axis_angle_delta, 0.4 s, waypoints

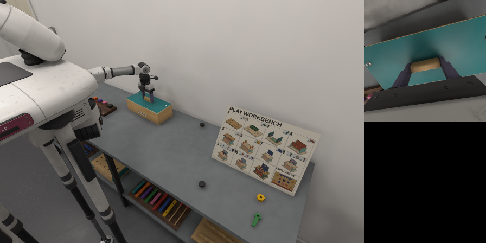R 785 198 934, 0 0 -100, -7 -100 0, 70. Base. Camera -51 -714 1651, 64 47 -61, 58 -81 -3

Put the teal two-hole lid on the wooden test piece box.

position: 0.0 0.0 -0.2; rotation: -0.52 0.51 -0.69 0.5; gripper: 8.5
base: -0.1 0.0 0.0
